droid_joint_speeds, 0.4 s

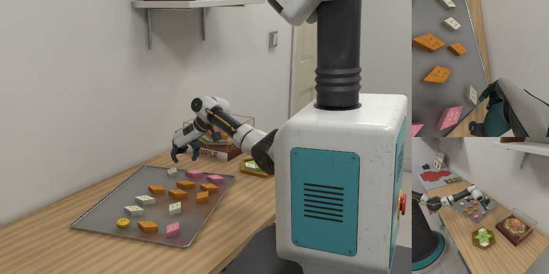R joints 50 38 56 46 -71 -68, 616 -554 64, 23 -35 -91, 79 62 -3, 28, tips 15 17 124, 15 77 125, 6 43 74, -10 40 66, -21 39 60. Torso joints 315. Base. Camera -117 653 610, 45 -84 -32, -88 -47 -2

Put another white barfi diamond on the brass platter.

[0.19, -0.18, -0.31, -0.07, 0.18, -0.22, 0.71, 0.000, 0.000, 0.000, 0.000, 0.000, 0.000, 0.000, 0.000, 0.000, 0.000, 0.000, 0.000, 0.000, 0.000, 0.000, 0.000, 0.000, 0.000, 0.000]
